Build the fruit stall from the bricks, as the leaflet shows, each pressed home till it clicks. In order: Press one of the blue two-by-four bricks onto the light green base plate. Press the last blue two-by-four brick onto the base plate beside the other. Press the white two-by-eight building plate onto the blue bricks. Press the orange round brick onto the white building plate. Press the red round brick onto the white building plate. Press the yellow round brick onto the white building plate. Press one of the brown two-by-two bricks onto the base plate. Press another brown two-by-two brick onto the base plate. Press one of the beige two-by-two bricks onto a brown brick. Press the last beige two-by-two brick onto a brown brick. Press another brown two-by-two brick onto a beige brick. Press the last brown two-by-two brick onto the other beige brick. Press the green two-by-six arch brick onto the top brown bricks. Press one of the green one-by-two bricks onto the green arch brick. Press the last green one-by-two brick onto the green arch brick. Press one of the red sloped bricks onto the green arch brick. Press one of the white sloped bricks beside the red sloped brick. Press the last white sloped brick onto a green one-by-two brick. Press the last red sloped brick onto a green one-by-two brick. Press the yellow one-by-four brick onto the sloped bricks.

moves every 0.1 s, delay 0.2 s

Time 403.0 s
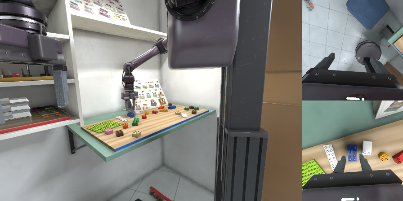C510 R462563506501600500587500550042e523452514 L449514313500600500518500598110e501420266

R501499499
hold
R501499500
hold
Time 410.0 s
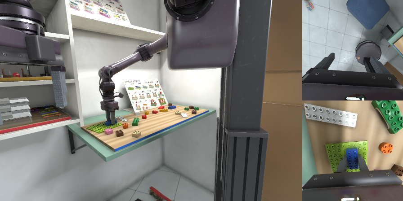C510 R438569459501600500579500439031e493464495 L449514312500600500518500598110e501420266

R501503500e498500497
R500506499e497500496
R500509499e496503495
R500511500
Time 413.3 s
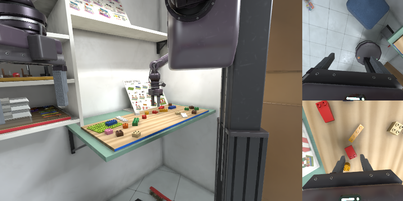C510 R509558524500600499569500428046e569450512 L449514313500600500518500598110e501420266

R545500539500503500500e515496492
R543500539500503500500e512497494
R541501537e505498497
R537504532501502500500e501500499
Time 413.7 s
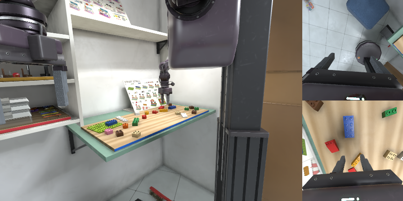C510 R531559544499600499565500424046e580448507 L449514313500600500518500598110e501420266

R526509523501502500500
R515512513
R506508505
hold
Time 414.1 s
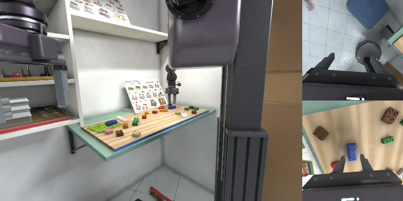C510 R542562554499600499564500423046e580448507 L449514313500600500518500598110e501420266

hold
hold
hold
hold
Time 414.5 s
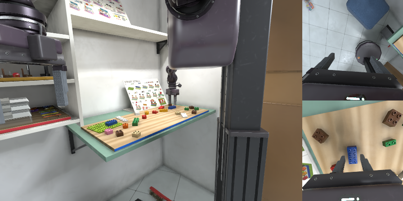C510 R543563555499600500564500423046e579448508 L449514313500600500518500598110e501420266

R501500498
R500500497
R500499498
hold
hold
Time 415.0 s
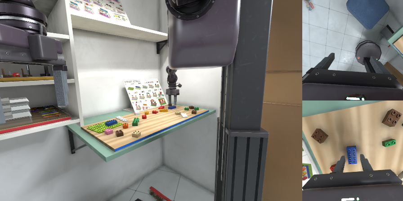C510 R543564554500600500564500423046e579448508 L449514313500600500518500598110e501420266

R500507499
R499515500500501499500
R498516500
R499512499
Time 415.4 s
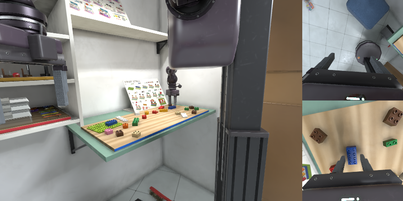C510 R543566554500600500563500423046e578448508 L449514313500600500518500598110e501420266

R501506499
hold
hold
R500499499500500500460
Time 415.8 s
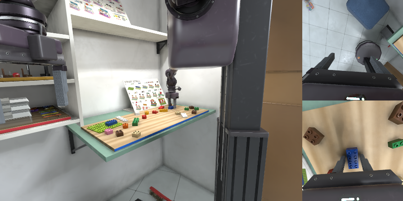C510 R542571555501600500563499422046e574450510 L449514313500600500518500598110e501420266

R500499499500500500460
R500499499500500500460
hold
R501499499501500500464
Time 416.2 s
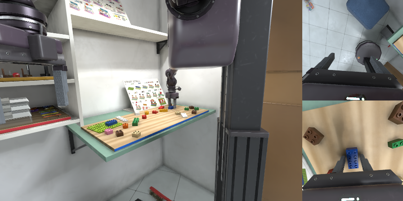C510 R542571555501600500563499422044e574450510 L449514313500600500518500598110e501420266

hold
hold
hold
R501500499
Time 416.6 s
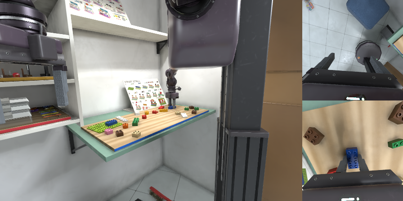C510 R542571555500600500563500422031e574450510 L449514313500600500518500598110e501420266

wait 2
R500486498
R496473494500499500500
R484470482
R469475468500498500500e509498495
R460486461500498500500e500503500
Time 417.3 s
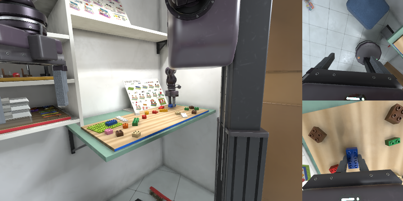C510 R541565554501600500563500423031e578448508 L449514313500600500518500598110e501420266

R456495457499498500500e490504505
R456498456499497500500e485505508
R457499456500497500500e480506509
R456499456500497501500e474506511
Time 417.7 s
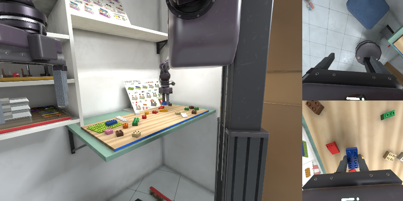C510 R525558538500600500565500424031e579448508 L449514313500600500518500598110e500419266

R457498456
R457498456500498500500
R456499456500497500500
R456499456499497500500
